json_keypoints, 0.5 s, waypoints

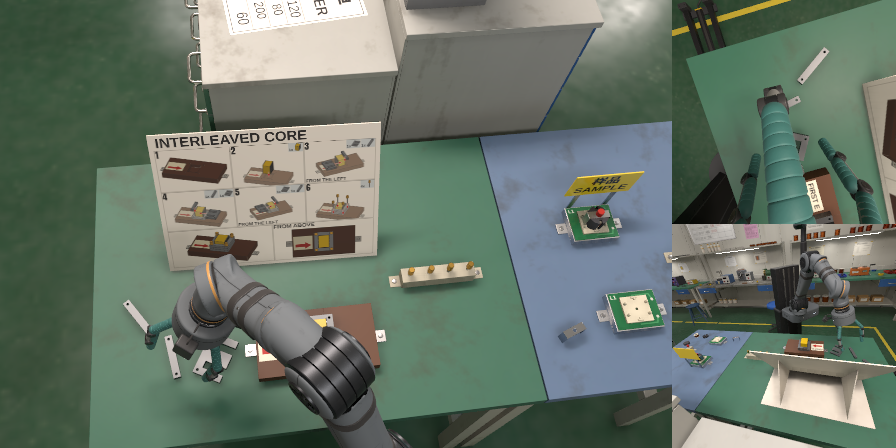R 588 -63 874, 22 21 -95, 94 -32 14, 115. Base. Camera 211 92 2088, 23 -38 -89, -79 -61 5
{"arm": {"points": [561.8, -87.7, 988.3, 524.4, -41.1, 864.2, 651.0, -84.9, 883.3]}, "base": [0.0, 0.0, 0.000]}

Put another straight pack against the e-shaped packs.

{"arm": {"points": [600.1, -62.5, 968.6, 563.4, -13.2, 845.3, 694.6, -30.6, 873.6]}, "base": [-0.3, -0.2, 0.000]}
